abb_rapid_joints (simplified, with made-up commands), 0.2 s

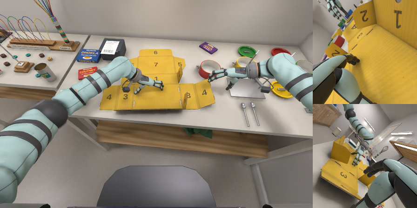R joints 40 62 -35 77 150 -75 -59, 512 -272 89, 9 39 -92, 21 89 40, 81, tips 13 -15 101, 18 82 106, 4 83 105. L joints 56 27 -48 71 97 -71 -23, 534 38 -1, 1 0 -100, -19 98 0, 81, tips 13 28 92, 16 -106 92, 3 -109 90. Torso joints 259. Base. Head 0 52. Camera 120 -1 551, 53 0 -85, 0 -100 0
T_ROB_R: MoveAbsJ [39.8,61.6,-34.5,77.1,149.7,-74.8,-58.9], v10, fine, tool0;
T_ROB_R: g_MoveTo 80.6;
T_ROB_R: Set_thumb [12.8,-14.6,101.2];
T_ROB_R: Set_index [17.9,81.8,105.6];
T_ROB_R: Set_middle [3.6,82.8,104.8];
T_ROB_L: MoveAbsJ [55.5,27.3,-47.8,70.7,96.7,-70.7,-23.2], v10, fine, tool0;
T_ROB_L: g_MoveTo 80.6;
T_ROB_L: Set_thumb [13.3,27.8,91.9];
T_ROB_L: Set_index [16.5,-106.1,92.0];
T_ROB_L: Set_middle [2.8,-109.0,90.3];
Set_torso [258.5];
Set_base [0.0,0.0,0.0];
Set_head [0.1,51.9];

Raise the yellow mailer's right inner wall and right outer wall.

T_ROB_R: MoveAbsJ [37.8,56.9,-32.2,72.6,148.3,-77.5,-61.8], v150, fine, tool0;
T_ROB_R: g_MoveTo 67.9;
T_ROB_R: Set_thumb [12.8,-6.6,104.2];
T_ROB_R: Set_index [17.9,71.7,105.5];
T_ROB_R: Set_middle [3.6,70.4,105.3];
T_ROB_L: MoveAbsJ [55.5,26.4,-48.4,69.0,96.4,-70.8,-24.1], v40, fine, tool0;
T_ROB_L: Set_thumb [13.1,20.7,96.7];
T_ROB_L: Set_index [17.5,-101.3,95.1];
T_ROB_L: Set_middle [3.7,-106.3,92.4];
Set_base [0.1,0.1,0.0];
